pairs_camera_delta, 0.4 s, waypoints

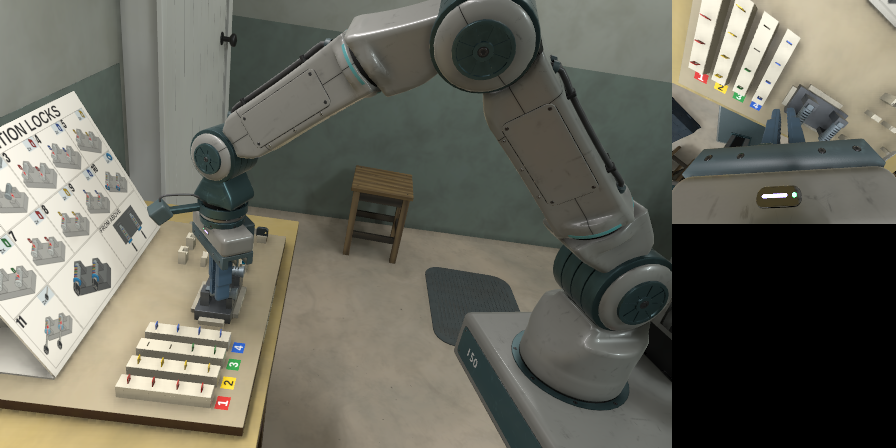R -178 98 770, -14 87 47, -57 -46 68, 9. Base. Camera 1390, 14 -87 -47

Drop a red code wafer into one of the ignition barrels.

position x=+5 y=+41 z=-74 rotation rx=+4.2 ry=-24.9 rz=-13.4 grip=+1
